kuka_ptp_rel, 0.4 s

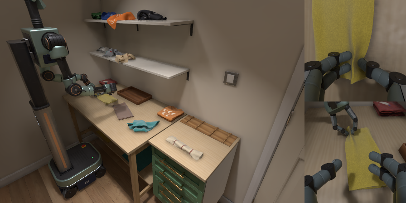R joints -2 9 82 68 -79 -9, 420 -100 121, 11 84 -53, 99 -9 6, 44, tips 0 -31 146, 12 30 147, -12 30 147. L joints -11 -8 89 11 -58 -10, 421 117 24, 34 -29 -89, -93 0 -36, 9, tips 0 12 143, 12 -13 145, -12 -14 145. Torso joints 878. Base. Camera -255 -1495 816, 60 65 -48, 72 -69 -3

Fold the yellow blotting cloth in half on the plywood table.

R: PTP_REL {A1 0.03, A2 0.00, A3 -0.05, A4 0.01, A5 0.00, A6 -0.01}
R: GRIP(44.2)
L: PTP_REL {A1 -1.32, A2 -0.20, A3 0.60, A4 0.53, A5 2.84, A6 -1.39}
L: GRIP(1.1)
L: SET_thumb({thumb_x 0.0, thumb_y -2.4, thumb_z -0.9})
L: SET_index({index_x 0.0, index_y 2.7, index_z 0.1})
L: SET_middle({middle_x 0.0, middle_y 2.5, middle_z -0.7})
